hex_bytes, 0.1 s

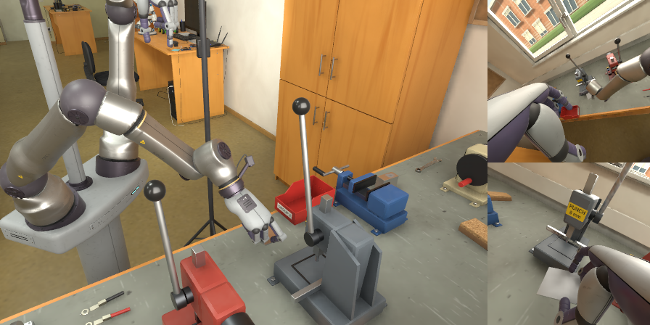R 55 606 668, 17 97 16, 62 2 -79, 23, tips 18 19 118, 26 85 117, 6 32 78, -11 28 70. L -219 167 943, 0 100 0, -86 0 52, 42, tips 17 -7 137, 26 -95 138, 6 -36 98, -11 -31 88. Camera 677, 1 50 87, 100 -1 0

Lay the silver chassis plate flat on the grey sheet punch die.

87184F82B7EC8BF8AFEE5800800800800800800800800800800800800800800800800800800992800800800800800800800800800800800800
